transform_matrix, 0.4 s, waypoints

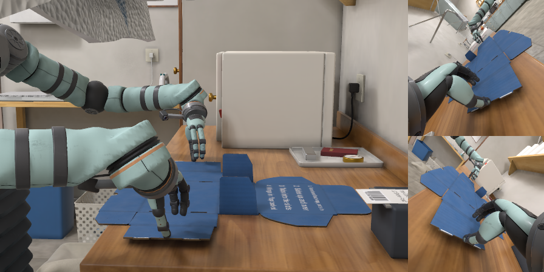R 543 -232 34, 9 33 -94, 24 91 34, 43, tips 10 10 105, 18 66 105, 3 66 105. L 542 245 33, 9 -33 -94, -25 91 -34, 43, tips 14 -10 105, 18 -66 105, 4 -66 105. Base. Camera 644 -1000 298, -7 98 -17, 100 7 0
right matrix: -0.967 0.239 0.090 0.543 0.256 0.909 0.328 -0.232 -0.003 0.340 -0.940 0.034; gripper: 0.043; thumb: 0.010 0.010 0.105; index: 0.018 0.066 0.105; middle: 0.003 0.066 0.105
left matrix: -0.965 -0.248 0.088 0.542 -0.263 0.908 -0.326 0.245 0.001 -0.338 -0.941 0.033; gripper: 0.043; thumb: 0.014 -0.010 0.105; index: 0.018 -0.066 0.105; middle: 0.004 -0.066 0.105
base: 0.000 0.000 0.000

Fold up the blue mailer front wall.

right matrix: -0.967 0.239 0.088 0.543 0.255 0.910 0.328 -0.217 -0.002 0.340 -0.941 0.064; gripper: 0.030; thumb: 0.013 0.019 0.104; index: 0.018 0.065 0.105
left matrix: -0.965 -0.247 0.089 0.541 -0.263 0.906 -0.332 0.231 0.002 -0.343 -0.939 0.063; gripper: 0.030; thumb: 0.015 -0.019 0.104; index: 0.018 -0.065 0.105
